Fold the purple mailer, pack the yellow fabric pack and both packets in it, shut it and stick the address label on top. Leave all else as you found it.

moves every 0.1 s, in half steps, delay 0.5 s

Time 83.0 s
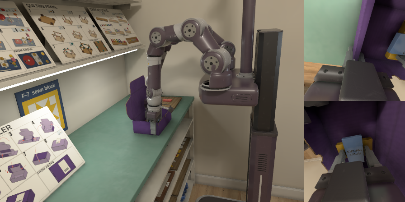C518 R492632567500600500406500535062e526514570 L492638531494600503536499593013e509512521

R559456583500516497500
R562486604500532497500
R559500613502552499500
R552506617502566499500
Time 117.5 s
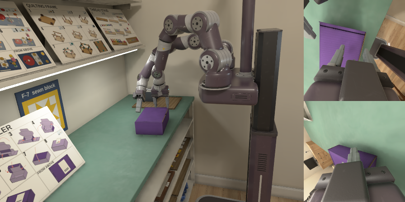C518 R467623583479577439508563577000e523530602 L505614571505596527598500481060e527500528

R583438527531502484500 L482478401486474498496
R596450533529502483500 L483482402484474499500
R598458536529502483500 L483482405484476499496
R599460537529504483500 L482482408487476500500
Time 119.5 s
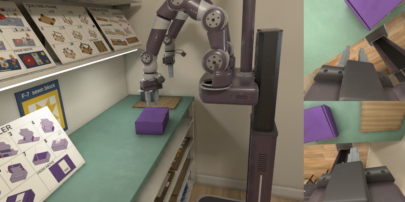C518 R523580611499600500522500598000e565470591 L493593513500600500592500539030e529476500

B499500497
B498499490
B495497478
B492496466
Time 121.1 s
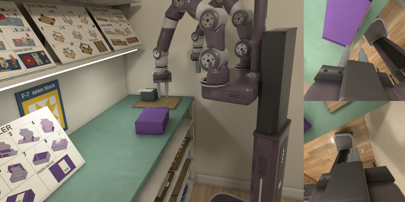C518 R574580629500600500557500582000e602470595 L509593549500600500600500502030e537476522

B487494445
B489495455
B492496466
B494498477
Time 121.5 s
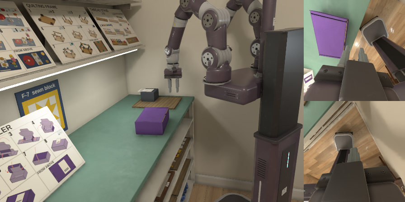C518 R610580630500600501575500566000e631470589 L527592569500600500597500477030e548476537

B497499489
B500501493
B502503487
B504507475
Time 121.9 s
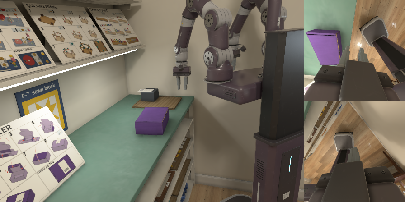C518 R629580627500600501584500555000e645470584 L539592578500600500593500464030e555476544

B505510463
B506512453
B508514443
B509517435
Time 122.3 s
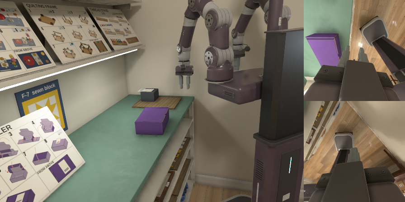C518 R632580626500600501585500552000e647470582 L541592579500600500592500461030e556476545

B510519428
B511519423
B512520420
B511520418
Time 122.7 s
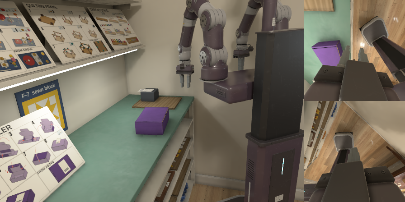C518 R642580624500600501592500540000e650470579 L544592590500600500586500449030e555476554

B511520419
B511520422
B511519426
B510517432
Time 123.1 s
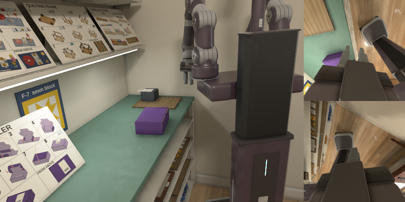C518 R655580618500600501598500519000e653470572 L553592606500600500572500431030e556476569

B508515440
B507513449
B506510459
B504508470
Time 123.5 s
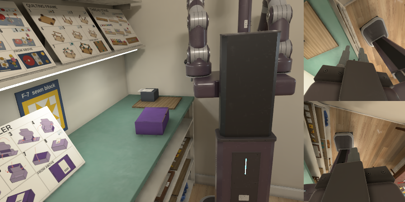C518 R668580609500600501600500496000e656470564 L566592621500600500555500416030e560476583

B502505482
hold
hold
hold
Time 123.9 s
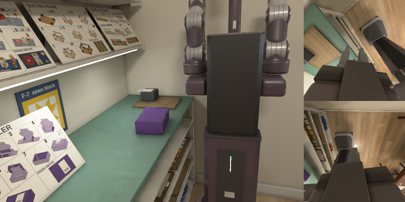C518 R675580601500600501598500481000e656470559 L576592629500600500541500409030e564476593

hold
hold
L484492548514490495500
L463484594527478492500
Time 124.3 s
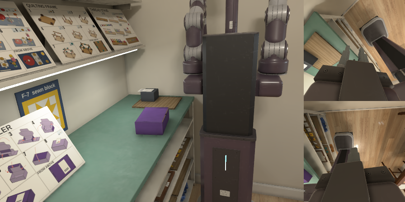C518 R676580599500600501598500478000e656470558 L578592630500600500538500408030e565476595

L433482604528468494500
L405484590525464496500
L388486578523462497500
L382486570523462500500
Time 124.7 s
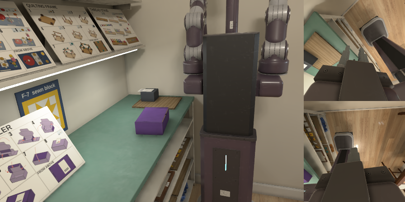C518 R676580599500600501598500478000e656470558 L577592634501600504541503409030e564477595

L379484570527464502500
L375484570528466504500
L373482564529468505500
L371484558530470507500
